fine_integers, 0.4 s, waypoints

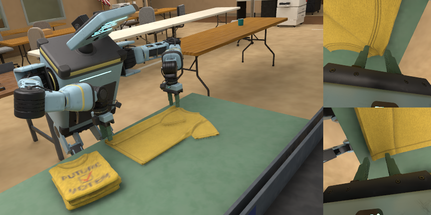R 315 -79 838, 5 0 -100, 100 2 5, 39. L 311 360 838, 4 1 -100, -100 0 -4, 40. Base. Camera 1345 -589 1453, -70 58 -41, 67 74 -10
31530,-7869,83767,21803,22148,599,3945,31078,36039,83756,-22033,21960,-359,4001,0,0,0

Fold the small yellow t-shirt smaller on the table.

31821,-8078,86615,22012,22368,23,3945,31371,36277,86621,-22280,22188,198,4001,-3,-1,0
